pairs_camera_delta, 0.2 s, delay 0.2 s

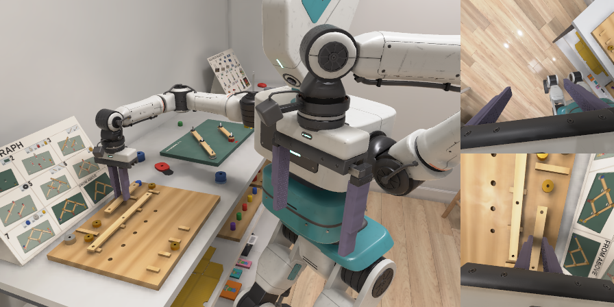R -351 136 1150, 1 90 43, -94 -13 31, 21. L 125 107 552, 2 90 43, -57 -34 75, 128. Base. Camera 1442, -2 -90 -43

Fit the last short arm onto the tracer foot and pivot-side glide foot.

R: position x=+0 y=-21 z=-10 rotation rx=+0.1 ry=+0.0 rz=+0.0 grip=-20 | base forward=+0 left=+0 turn_left=+0.0
